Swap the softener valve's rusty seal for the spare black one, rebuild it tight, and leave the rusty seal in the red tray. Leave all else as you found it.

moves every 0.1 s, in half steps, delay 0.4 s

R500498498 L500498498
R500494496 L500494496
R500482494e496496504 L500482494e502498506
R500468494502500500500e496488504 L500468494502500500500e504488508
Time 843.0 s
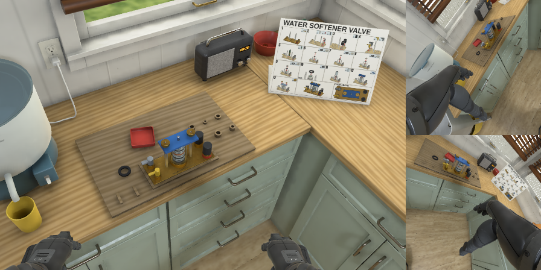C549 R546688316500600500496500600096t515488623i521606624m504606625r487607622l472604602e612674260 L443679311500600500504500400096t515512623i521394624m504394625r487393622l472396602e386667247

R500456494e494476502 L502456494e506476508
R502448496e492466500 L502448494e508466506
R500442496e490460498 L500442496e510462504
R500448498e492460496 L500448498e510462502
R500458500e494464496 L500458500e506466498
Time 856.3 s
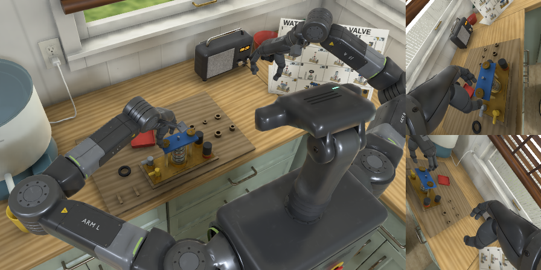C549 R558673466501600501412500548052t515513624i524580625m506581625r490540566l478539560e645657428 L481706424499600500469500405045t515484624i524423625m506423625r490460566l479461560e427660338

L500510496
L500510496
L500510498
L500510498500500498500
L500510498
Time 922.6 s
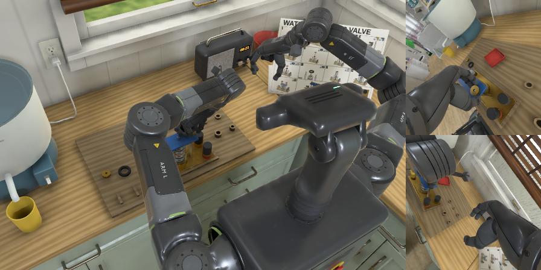C549 R558673466501600501412500548052t515513624i524580625m506581625r490540566l478539560e644657429 L501711436501600500600499495030t515475624i524431625m505429625r490459558l478460552e469649379

L498498496502616500500
L498498496500614500500t500499500i500503500m500502500r500499503l500500502
L498498498500604498500t500495500i500506500m500505500e446506448
L498500498500590498500i500506500m500505500e471476463
L498500498502578498500i500506500m500505500e489458476
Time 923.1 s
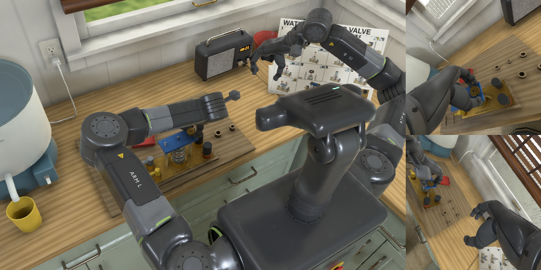C549 R558673466501600501412500548052t515513624i524580625m506581625r490540566l478539560e644657429 L502711436501600500547500412032t515477624i524430626m506429625r490461563l479461558e448647365

L498496500502548498500t500496500m500501500e498468488
Lt500497499i500503499m500502499
L496498498500502498500t501488497i499505498m500505498r500499498l500500498
Lt501486496i499505498m500506497r500500497l501500497
Lt501486496i499506498m499507498
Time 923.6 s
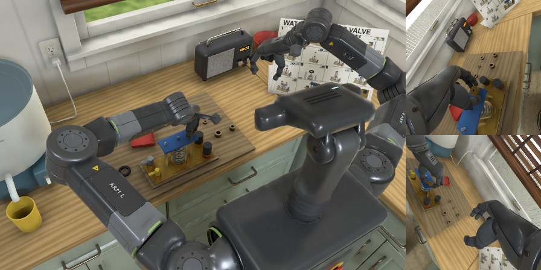C549 R558673466501600501412500548052t515513624i524580625m506581625r490540566l478539560e645657428 L501711436500600500464500407023t515473624i524437626m506434626r490460565l479461559e441642356

L498498498500496500500t500484495i499507497m499507497r500500497l501499497
L498498498498470502500t501482494i499508497m499508497r500500497e504510508
L498498498496440502500t501480493i499509497m500509496l500500498e507530516
L498496498498420502500t501483495i498508498m500508497r499500497l500500498e515544528
L498496498498404502500t500486496i498507498m500507498l500500498
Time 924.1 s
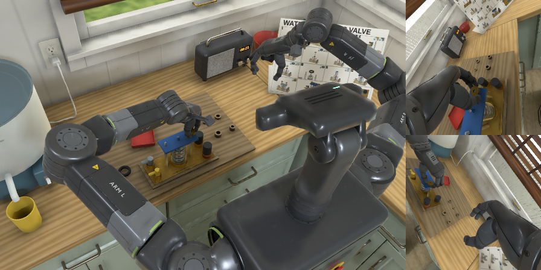C549 R558673466501600501412500548052t515513624i524580625m506581625r490540566l478539560e645657428 L501711436501600500463501407020t516472624i524437625m506435625r491460563l479461557e441642356

L500496498500392502500t501484495i498509497m500508497r500499497l500499498
L500496496500384502500t500486496i499508498m500507498r500499498l500499498
L500496496500382504500t501483495i499509498m500508497
L498496496498382502500t501486496i498508498m500507497r500499499
L498496496498384502500t501483495m500509497l500499499
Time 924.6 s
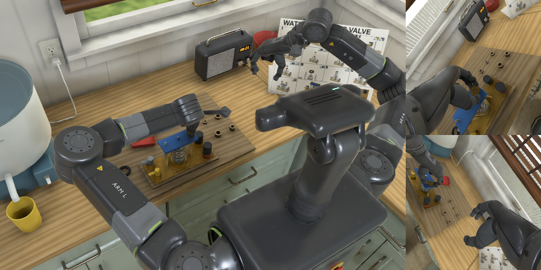C549 R558673466501600501412500548052t515513624i524580625m506581625r490540566l478539560e644657429 L501711436501600498525498403020t516471624i524437625m506435625r490460559l479460553e448647365

L500498496500384502500t502481494i498509497m500510496r500499499
L500496494500386504500t502483495i499508497m500508497r499499499
L500498494498386502500t502481494i498510497m499510496r499499499e583516533
Re504494500 L500498494498384502500t501486496i498507498m499507497r500499500e589490525
L500498494498384502500t500496499i499502499m500502499r501500500e593476517
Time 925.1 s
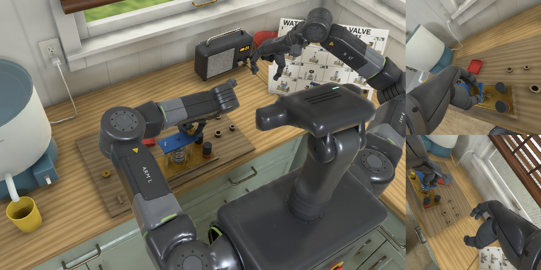C549 R558673466501600501412500548052t515513624i524580625m506581625r490540566l478539560e644657429 L501711436501600499599499484019t515471624i524437625m506435625r490458556l478458551e469650379

L502498494500406502500t499501500i500499500m501499500e578484511
L502496494502486500500t499501500i500499500m501498501r500501500e520486503
L500498494500568498500t499502500i500499500m500497500e458492489
L498498496500610496500t500503500i500499500m500497500e426508486
L498498498500618496500t500505500i500495500m500496500r500501502l500501501e415516479
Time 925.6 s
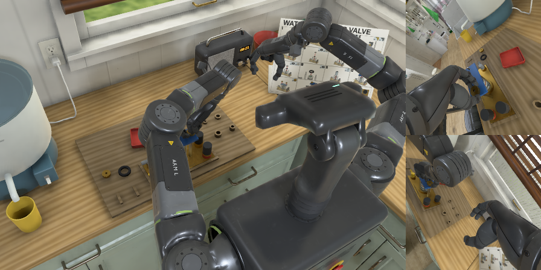C549 R558674466501600501412501548052t515513624i524580625m506581625r490540566l478539560e645656428 L501711436500600498572502569021t515471624i524436625m506435625r490458556l478458551e490649385

L498496500502616496500t500504500i499495499r500502503l500502504e413514473
L500498498502614498500r500501506l501503504
L500498498502616498500i500499500l501501505
L500498496500614498500r500500503e416492453
L498498496500614498500r500500502l500500503
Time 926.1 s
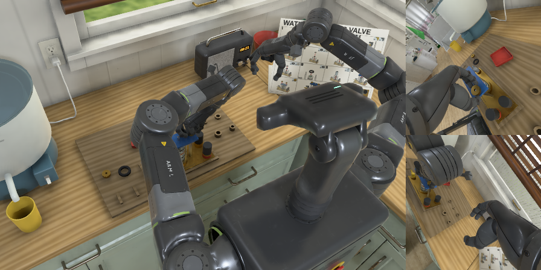C549 R558673465501600501412500548052t515513624i524580625m506581625r490540566l478539560e645656428 L501710436500600498600500500031t515477624i524430626m507430625r490459558l478459552e473650381

L498498496500614498500t500497500i500503500m500503500r500500504l500500503
L498496496502614498500t500496500i500505500m500505500
L498498496502612496500i500505500m500505500
L498500496500600496500t500496500i500505500m500505500
L498498498500588496500i500505500m500501500e467502463
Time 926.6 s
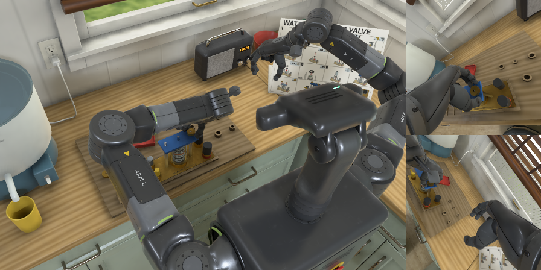C549 R558673466501600501412500548052t515513624i524580625m506581625r490540566l478539560e645657428 L501711436500600498559499419033t515477624i524429626m507429625r490460563l479461558e451648368

L498498498500558498500t500497501i500501500e481510481
L500498498500494498500t500501500i500502499m500502499e496520500
L500498498500438498500t501494498i499505498m500506498r500500499l500500499e515512520
L500500498500404500500t502485495i498509497m499510496r500500497l500500497
L498498498500390502500t502478492i498511497m499512495l501500497
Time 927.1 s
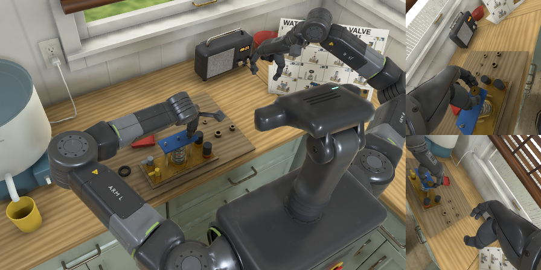C549 R558674466501600501412500548052t515513624i524580625m506581625r490540566l478539560e645657428 L501711436499600499474498404023t515473624i524435626m507434626r490460566l479461559e440650357

L500498498500386502500t502479493r500500497
L498498498500382502500r500500497l501499498
L498496498500382504500l500500498
L498498496498384504500r500500497l500500498e596496559
L500498496498382502500m500511496r500500497l500500498
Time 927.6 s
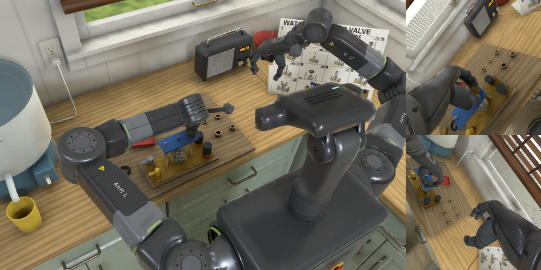C549 R558673466501600501412500548052t515513624i524580625m506581625r490540566l478539560e645657428 L501711436501600498537498407019t515471623i524437625m506435625r491460563l479460557e449650367

L500496496498382502500
L500496496500384502500r499499497l500499498e585514535
Re504494498 L500498494500384502500t502482494i498509497m499510496e589492527
Re504498500 L500498494498386502500t501492498i499504499m500505499r500500499e591478521
L500498494498388502500t499500500i500499500m500499500r501501501l500501501e593484517
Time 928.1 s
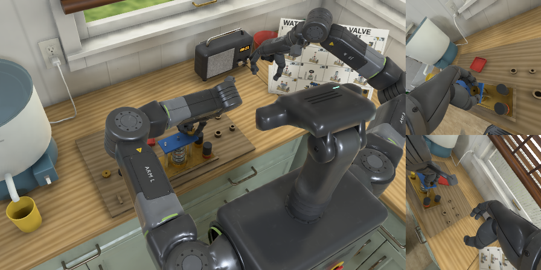C549 R558673466501600501412500548052t515513624i524580625m506581625r490540566l478539560e645657428 L501710436501600499600499496019t515470624i524437625m506435625r491460559l479460554e471652380

L502496496500450500500t499501500m500498500
L500498496502540498500t499501500i500498500m500497500r500500501e478490495
L498500494500600498500t500502500i500499500m500498500e432502486
L498498496502616498500t500504500i500497500m500496500e415522483
L500496498502616498500t500505500i499495500r500500502l500500503e415514475
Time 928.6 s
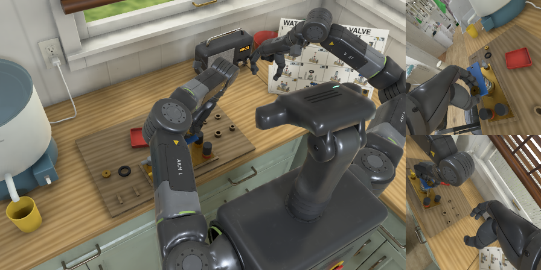C549 R558673466501600501412500548052t515513624i524580625m506581625r490540566l478539560e645656428 L501710436500600498565502576022t516472624i524435625m507434626r491460558l478460553e491648385

L500496500502616498500t500503501l501501504e417502469
L500498498500616498500r499499504
L500498496500616498500r499500504l500500504
L498498494500614498500r500500504l500500502e412496447
L498498496500614498500t500497500i500502500m500501500r500500504l500500502
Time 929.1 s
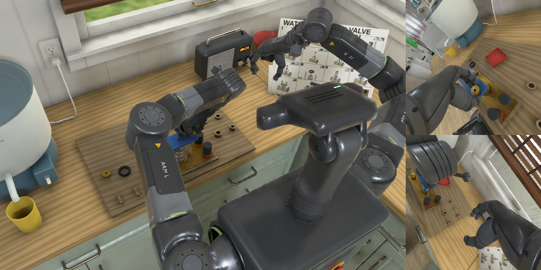C549 R558673465501600501412500548052t515513624i524580625m506581625r490540566l478539560e645656428 L501710436500600499600500498031t515477624i524430626m506430625r491460560l478460555e470650379

L498498496500614496500t500493500i500506500m500505500
L498500496500616496500
L498498498502606498500t500494500i500506500m500505500e444506446
Re498506502 L498498498502592496500t500498500i500501500m500501500
L498498498500576496500t500490497i499505498m500505498r500500498l500500499
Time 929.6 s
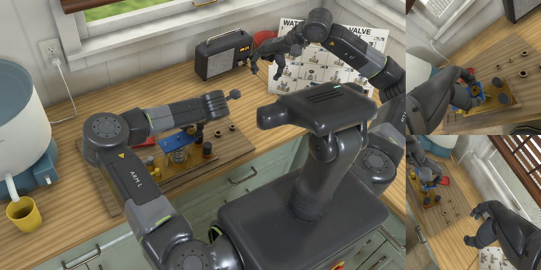C549 R558673466501600501412500548052t515513624i524580625m506581625r490540566l478539560e645656428 L501710436500600498548499412031t515476625i523430626m506430625r490460565l479461559e448648366

Re498502502 L498498498500518498500t501481493i499508497m500508496r500500497l501500497e492518492
L500498498500456500500t501477491i499511496m500511495
L500498498500416500500t501478492r500500497
L500496500500396500500i498511497r500500497l501500497
L500496500500386502500m499511496
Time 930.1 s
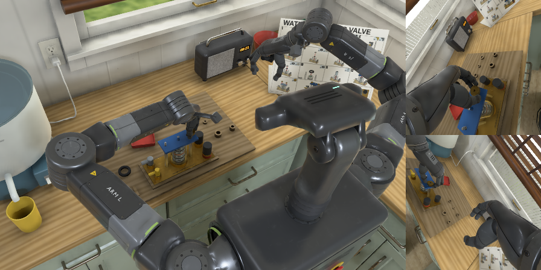C549 R558673466501600501412500548052t515513624i524580625m506581625r490540566l478539560e645656428 L501710436499600498469498405021t516471625i523435625m506434625r490460565l478461559e439651357

L498496500500384502500r500500497
L498496498500384504500r500500497l500500498
L498496498500382504500
L498496498498382504500e594502553
L498496496500382502500t503478492r500499498l500499498
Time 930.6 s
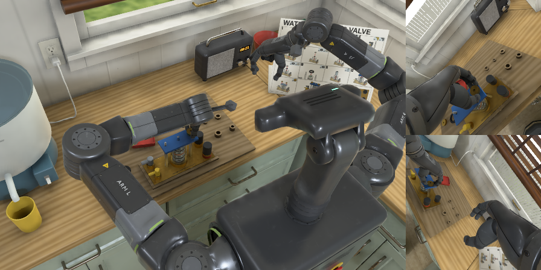C549 R558673466501600501412500548052t515513624i524580625m506581625r490540566l478539560e645656428 L501711436501600498548498412019t515469624i524436625m506434625r490460561l479461555e452649369

L498496496500382502500
Re502502500 L498498496498386502500e585508531
L498498494498384502500t501486496i499506498m500506498e591482523
L498498494500386504500t499498500i500501500m500501500r500500501l500500501e593476519
L500496494500402502500t499501500i500499500m500499500e580488513
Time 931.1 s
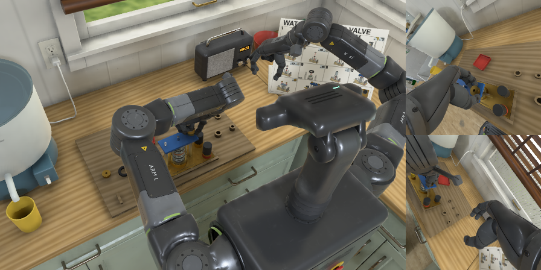C549 R558673466501600501412500548052t515513624i524580625m506581625r490540566l478539560e645656428 L501710436501600499600499509019t515470624i524436625m506435625r490459557l479460552e474652381

L500494496502444500500t499501500i500498500m500498500
Lt500501500i500498500m500497500
Lt500501500i500498500m500497500
Lt500505499i500496500m500496500r500500502l500500502
Lt500505499
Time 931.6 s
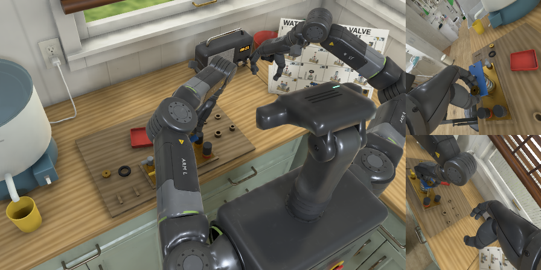C549 R558673466501600501412500548052t515513624i524580625m506581625r490540566l478539560e645657428 L501710436500600499558501582024t515472625i524433625m506433625r491459558l478460552e492649385

Lr499499504l500501505
L500498496500518500500t500501500r499500504
L500500496500560498500l501501504e466492493
L500498496502598498500r500500502e434498488
L500498496502612498500r500500502l501500502e415514481
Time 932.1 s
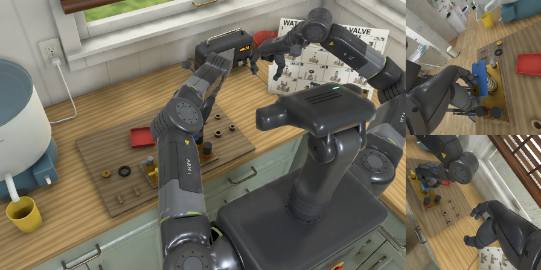C549 R558673466501600501412500548052t515513624i524580625m506581625r490540566l478539560e645657428 L501710436500600499557501582032t515477624i524429625m506429625r491459560l478460554e492649385

L498496498504614498500l500500501e415520479
L498496498502616498500r500500502e419506473
L500498498502616500500r500501501
L502498496502616500500e421484459
L500494496502614500500e414496451
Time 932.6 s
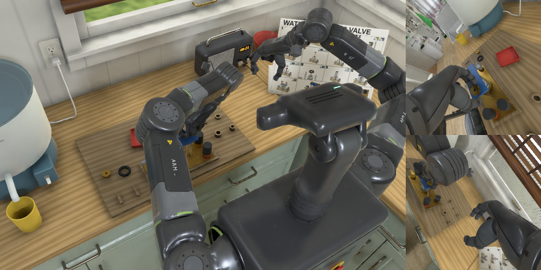C549 R558673466501600501412500548052t515513624i524580625m506581625r490540566l478539560e645656428 L501710436501600499596500526033t515477624i524429625m506429625r490459565l479461559e476649382

L498498494502614500500
L498502496500614498500t500497500i500504500m500504500
L498500496500614498500t500496500i500505500
L498500496502610498500i500505500m500504500
L498498496502600498500t500497500i500505500m500504500e456500453
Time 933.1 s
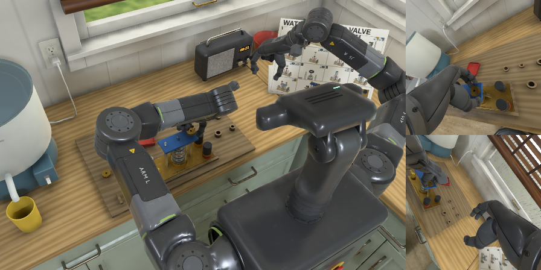C549 R558673466501600501412500548052t515513624i524580625m506581625r490540566l478539560e645657428 L502710436500600500564500423033t515477624i524429625m506429625r490460566l479461559e454648370

L498498498500588498500t500497500i500504500m500504500
L500498500500540498500t500497500i499500500m500499500e486516486
L500498500500472498500t500497500e500522506
L500498498500426498500t500495499i499504499m500503499
L500498498500402500500t502487497i499509498m500508498r500499498l501499498
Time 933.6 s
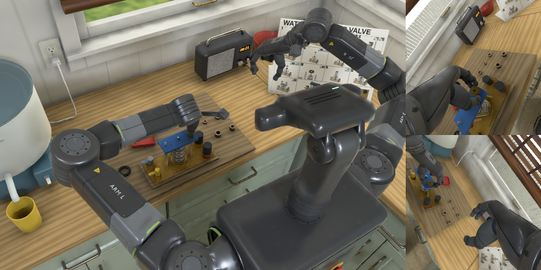C549 R558673466501600501412500548052t515513624i524580625m506581625r490540566l478539560e645657428 L501710436500600500482500402024t515473624i524435626m506434625r490460566l479461559e440648357

L500500498500390500500t503479493i499513496m500512496r500500497
L500498498500384502500t503479493l501500497
L498498498498382502500t502479493i498512497m500512496r500500497l501500497
L498498498498380502500i498511497r500500497
L500498496498384500500l500500498e590510555
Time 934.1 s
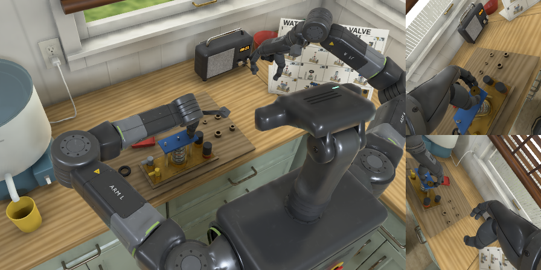C549 R558673466501600501412500548052t515513624i524580625m506581625r490540566l478539560e645656428 L501710436501600499523499403021t515471624i524436625m506434625r490460565l479461558e446650364

L500498496498382502500r500500497l500500498
L500498496498382502500
Re504500500 L500500494498382500500t503479493m499512495r500499497l500499498e587504533
Re502500500 L502500494498384500500t502484495i498508497m499509496e589480527
L502500494498386500500t500494499i499503499m500503499r500500501l501500500e591474521
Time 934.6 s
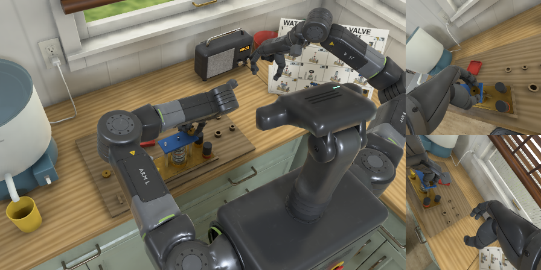C549 R558673466501600501412500548052t515513624i524580625m506581625r490540566l478539560e645656428 L501710436501600500598499481019t514470624i525438625m507435625r490460560l479461554e468652379

L502498494498400500500t499500500i500499500m500499500l500501501e581484515
L502498496500476498500t499501500i500499500m500498500e526492505
L502498496502562498500t499501500i500499500m500498500e464496493
L500500494502606498500t499503500i500499500m500498500e430508486
L500496498502614498500t500506499i499495499m500495500r500500501l501500501e425506480
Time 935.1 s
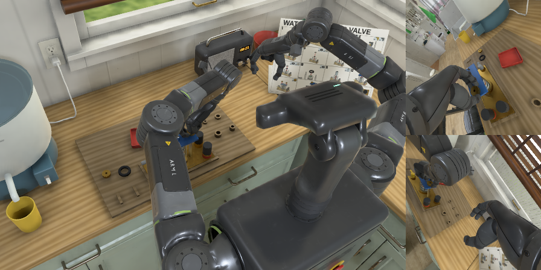C549 R558673466501600501412500548052t515513624i524580625m506581625r490540566l478539560e645657428 L501710436500600499574500568020t515471624i525437625m507434625r490460559l479460553e489649385

L500496498502616500500t500505500i499494499m500497500r500500502l500500503e421508475
L500498498502616500500l500500503
L500498498502614500500i499498500r500500502l500500503
L498498496500616500500r500500502l500500503
L498498494500616500500i500501500r500500502
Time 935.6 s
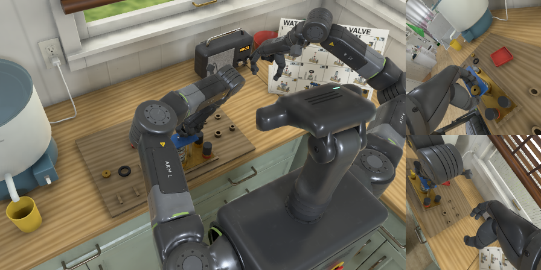C549 R558673465501600501412500548052t515513624i524580625m506581625r490540566l478539560e644657429 L501710436501600500599499512030t515476624i525432625m507430625r490460560l479461554e473649380

L498498496502614498500t501497500i500502500m500503500r500500504l501500502
L498498496502614498500t501495500i500507500m500505500r500500503
L498498496502612498500i500509500m500505500
L498498498500600498500t500496500i500504500m500505500
L498498498500588498500t500496500i500504500m499500500
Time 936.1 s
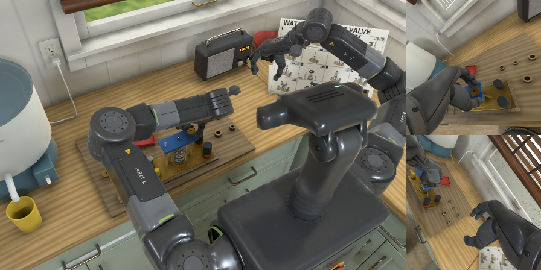C549 R558673466501600501412500548052t515513624i524580625m506581625r490540566l478539560e645657428 L502710436500600499560499420034t514478624i524429625m507429625r490460564l478461559e451645368

L498498498502566498500t500496500i500499500
L500498498502506498500t500496499i499503500m500504499e494518496
L498498498500446500500t500487496i499507498m500508497r500500497l500500498e513508516
Re500498500 L500498500498414500500t501480493i498511497m500512496l500500497
L498498500500398500500t502479493i499511496m499512495r500500497
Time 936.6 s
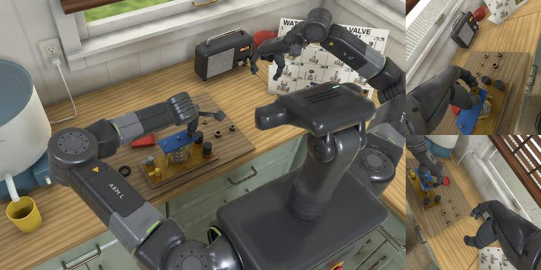C549 R558673466501600501412500548052t515513624i524580625m506581625r490540566l478539560e645657428 L501710436500600499474499403023t516472625i524435625m506433626r490460566l479461560e440648356

L498498498500386500500t503479493i498511496m499513495r500500497l501500497
L498498498500382500500r500500497
L500496498498384502500i498510497m500512496r500500497l501499498
L500496498498384502500r500500497l500500498
L500498496498384502500
